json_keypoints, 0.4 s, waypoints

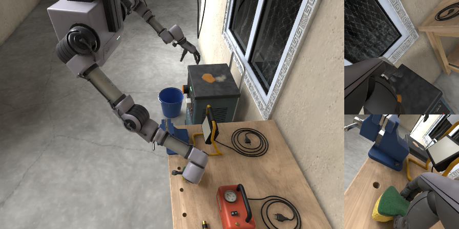R 526 -301 912, 0 0 -100, 2 100 0, 24, tips 16 34 121, 23 71 124, 5 76 124, -14 78 122, -34 76 109. L 372 490 1051, 0 0 -100, -100 0 0, 96, tips 15 12 123, 26 -105 124, 5 -106 125, -16 -106 122, -40 -102 103. Base. Camera 568 -901 1933, -16 69 -71, 98 22 0
{"right": {"points": [525.8, -301.0, 1031.7, 525.0, -323.1, 911.7, 526.0, -278.7, 911.8], "thumb": [15.9, 33.8, 120.7], "index": [22.7, 70.9, 123.8], "middle": [5.0, 75.6, 123.9], "ring": [-13.6, 78.5, 122.0], "little": [-34.2, 76.4, 109.3]}, "left": {"points": [371.9, 490.2, 1171.4, 313.8, 490.1, 1051.5, 429.8, 490.0, 1051.4], "thumb": [15.0, 12.0, 123.1], "index": [25.9, -105.4, 124.4], "middle": [5.0, -106.2, 125.3], "ring": [-16.1, -106.3, 121.7], "little": [-39.7, -102.0, 103.2]}, "base": [0.0, 0.0, 0.000]}

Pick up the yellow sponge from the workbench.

{"right": {"points": [546.7, -306.9, 1110.7, 546.2, -322.0, 990.7, 546.9, -291.6, 990.7], "thumb": [15.7, 36.3, 121.9], "index": [21.5, 62.0, 124.1], "middle": [5.0, 66.5, 123.8], "ring": [-12.1, 64.4, 121.5], "little": [-32.1, 64.9, 109.3]}, "left": {"points": [372.2, 490.1, 1171.4, 314.1, 490.0, 1051.5, 430.1, 489.9, 1051.4]}, "base": [-0.2, -0.5, 0.001]}
